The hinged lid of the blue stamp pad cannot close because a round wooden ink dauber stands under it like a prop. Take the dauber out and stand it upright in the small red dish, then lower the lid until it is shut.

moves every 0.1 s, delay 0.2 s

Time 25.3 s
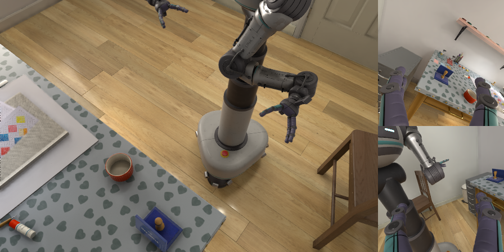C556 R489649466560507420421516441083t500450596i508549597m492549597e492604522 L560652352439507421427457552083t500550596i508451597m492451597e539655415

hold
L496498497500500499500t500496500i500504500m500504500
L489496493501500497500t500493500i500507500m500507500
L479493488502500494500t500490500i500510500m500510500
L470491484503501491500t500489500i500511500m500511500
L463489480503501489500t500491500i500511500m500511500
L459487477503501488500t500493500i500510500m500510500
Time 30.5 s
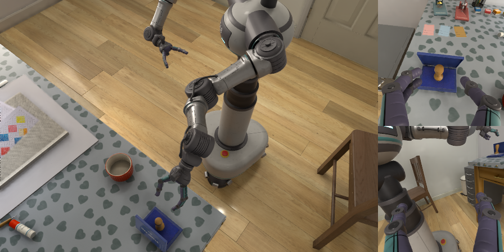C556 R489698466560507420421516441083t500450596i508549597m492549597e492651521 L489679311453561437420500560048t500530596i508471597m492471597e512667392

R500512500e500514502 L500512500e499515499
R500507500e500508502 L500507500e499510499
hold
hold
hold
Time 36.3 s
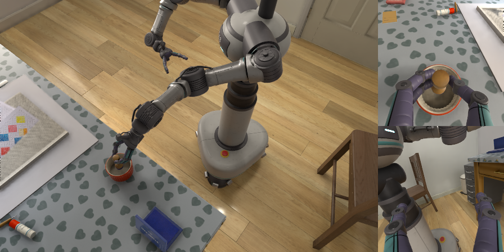C556 R489704466560507420421516441083t500450596i508549597m492549597e492659522 L448691348439563453439500579015t500513596i508487597m492487597e507673412

hold
L501501500
hold
hold
Lt500499499i500496500m500496500
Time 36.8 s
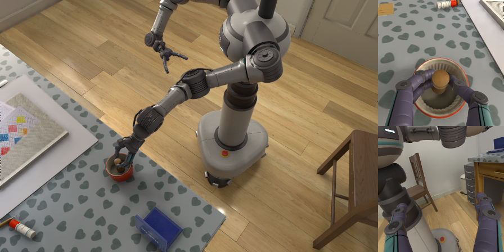C556 R489704466560507420421516441083t500450596i508549597m492549597e492659522 L448696348439564453439499579015t500513596i508487597m492487597e508675412

Lt500509500i500494500m500493500
Li500494500
Lt500509500i500494500m500493500
Lt500508500i500493500m500493500
Lt500504500m500496500
hold
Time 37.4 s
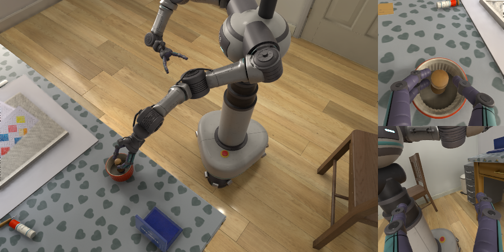C556 R489704466560507420421516441083t500450596i508549597m492549597e492659522 L448696348439564453439499579029t500521596i508481597m492480597e508675412

hold
hold
L501490501500499500500
L502480501e499495501
L504473499499498500500
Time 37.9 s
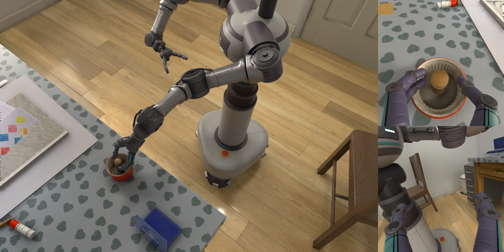C556 R489704466560507420421516441083t500450596i508549597m492549597e492659522 L448695348439564453438499579038t500525596i508476597m492476597e508675412

L507472494499497501500
L510479483499497501500
L513488472499496501500
L515495463499494501500
L517498456498494501500
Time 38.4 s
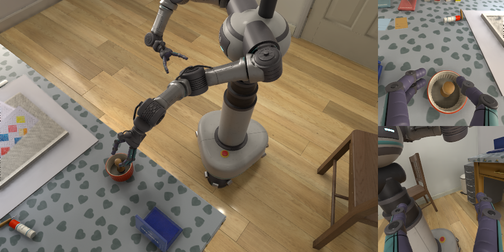C556 R489705466560507420421516441083t500450596i508549597m492549597e492659522 L452683343441563449435500576038t500525596i508476597m492476597e507671411

L518500454498494502500
L518500454498494502500
L518500454498493501500
L518500454498493501500
L517500458498495502500
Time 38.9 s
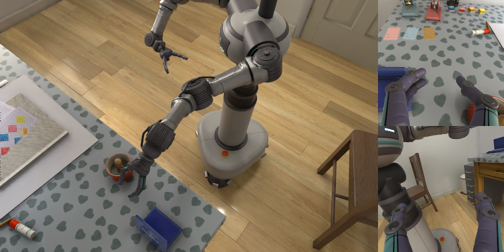C556 R489704466560507420421516441083t500450596i508549597m492549597e492659522 L461682318446559440426500567038t500525596i508476597m492476597e509668394

L515500463498496502500
L511500472499496501500
L507500482499497501500
L504499491
hold
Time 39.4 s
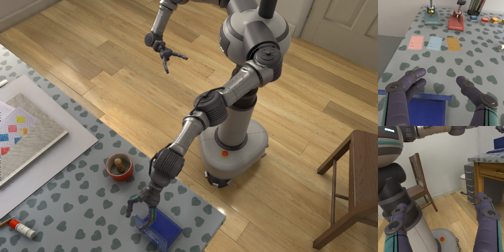C556 R489704466560507420421516441083t500450596i508549597m492549597e492659522 L469682298450556434420500560038t500525596i508476597m492476597e519663375

hold
hold
L500507501
L501512502501499500500
L504510505504497503500
L508506509507494506500
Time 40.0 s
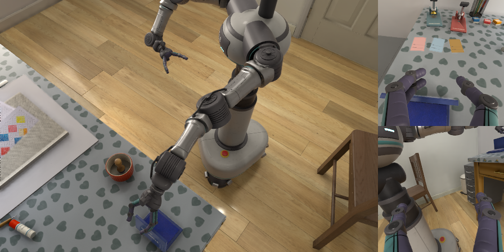C556 R489704466560507420421516441083t500450596i508549597m492549597e492659522 L470683297451556433420500560038t500525596i508476597m492476597e521662373

L511506512508493506500
L512508515508494504500
L511513516505499499500
L509518515501504494500
L507520513499506491500
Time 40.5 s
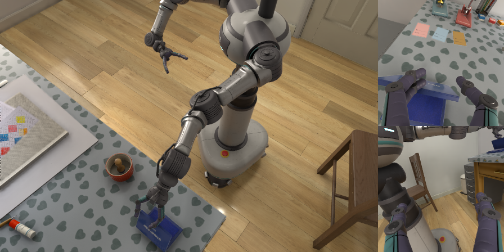C556 R489704466560507420421516441083t500450596i508549597m492549597e492659522 L474688302452560435415487551038t500525596i508476597m492476597e515668382

L506521512499507490500
L506520509499506492500e503516507
L505518507499504495500e504515505
L503514504
L502509502
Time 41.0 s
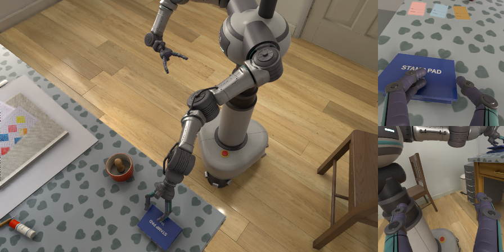C556 R489704466560507420421516441083t500450596i508549597m492549597e492659522 L478699309455566440419500559038t500525596i508476597m492476597e514677388

L501506501
Lm500499501
hold
L499503500501500500500m500499501
Lm500500501
L500501500t500502500i500498500m500497500
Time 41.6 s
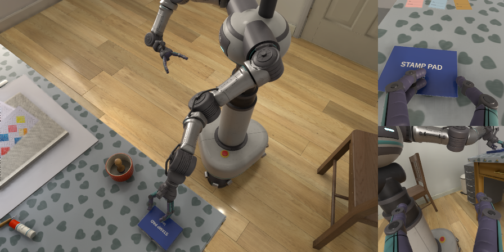C556 R489704466560507420421516441083t500450596i508549597m492549597e492659522 L479703311456566440420502560038t500525596i508476597m492477596e515680389

L500493500t500505500i500495500m500493500
L500481500t500508500i500491500m500488500
L503468504t500510500i500489500m500488500
L507461510t500512500i500488500m500489500
L511462515t500512500i500488500m500490500
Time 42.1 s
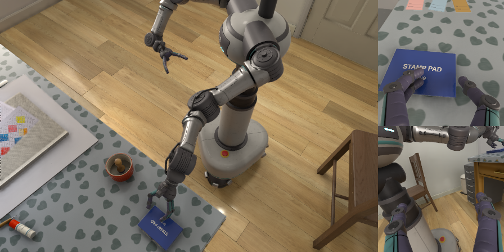C556 R489704466560507420421516441083t500450596i508549597m492549597e492659522 L479699311456567440420502561047t500529596i508472597m492471597e514678389

L514466518t500512500i500488500m500489500
L512475515t500510500i500490500m500490500
L508484510
L504492505
L501497502
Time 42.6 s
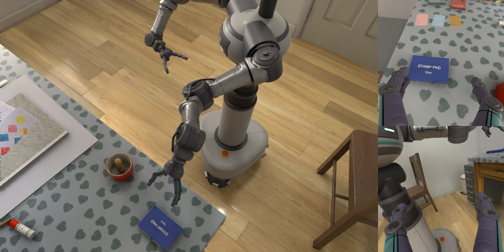C556 R489704466560507420421516441083t500450596i508549597m492549597e492659522 L485681318456567440420501561082t500547596i508453597m492453597e510672396

hold
hold
hold
hold
hold
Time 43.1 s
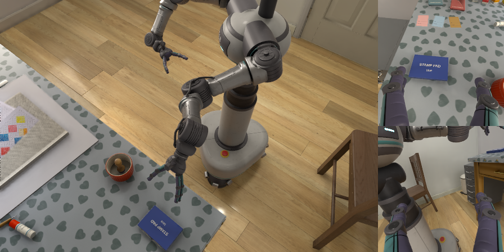C556 R489704466560507420421516441083t500450596i508549597m492549597e492659522 L486679320456567440420501561083t500550596i508451597m492451597e509671397

hold
hold
hold
hold
hold
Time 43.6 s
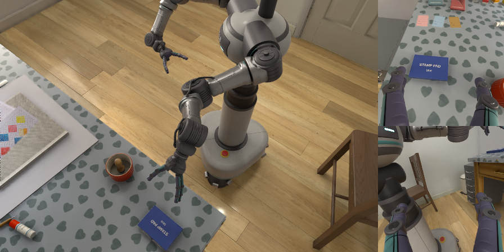C556 R489704466560507420421516441083t500450596i508549597m492549597e492659522 L486679320456567440420501560083t500550596i508451597m492451597e509671397

done
